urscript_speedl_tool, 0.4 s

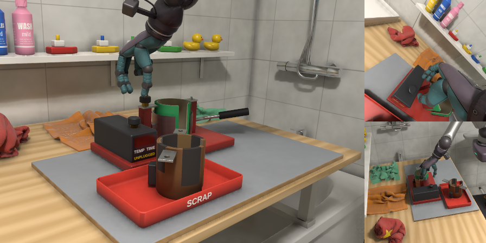R -99 135 752, 0 100 1, -75 0 66, 42, tips 14 18 124, 23 75 125, 6 75 125, -10 41 66, -21 38 59. Camera 324, 1 26 96, 100 -4 0

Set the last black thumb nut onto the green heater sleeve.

speedl(in_tool([0.005, -0.003, 0.083, 0.02, 0.00, -0.04]), a=5)
rq_move(143)
set_thumb([0.003, 0.001, 0.000])
set_index([0.000, 0.000, 0.000])
set_middle([0.000, 0.000, 0.000])
set_ring([0.000, -0.002, 0.003])
set_little([-0.001, 0.002, 0.003])
